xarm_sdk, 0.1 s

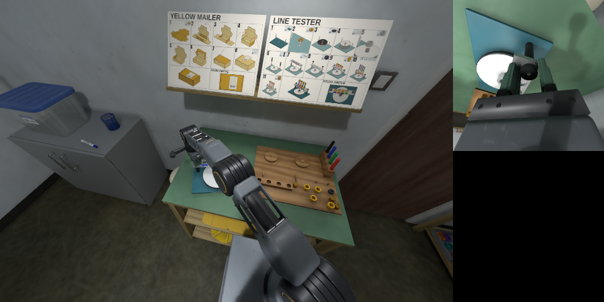R 492 458 110, -1 0 -100, 69 72 -1, 34. Base. Camera 17 184 774, 65 15 -74, 22 -98 0
arm.set_servo_cartesian([492.3, 457.7, 110.2, -179.5, -0.2, 136.2])
arm.set_gripper_position(307)
base.move(0.0, 0.0, 0.0)

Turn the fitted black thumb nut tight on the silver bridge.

arm.set_servo_cartesian([491.4, 458.2, 109.0, -179.4, -0.3, 141.0])
arm.set_gripper_position(144)
base.move(0.2, 0.0, 0.0)
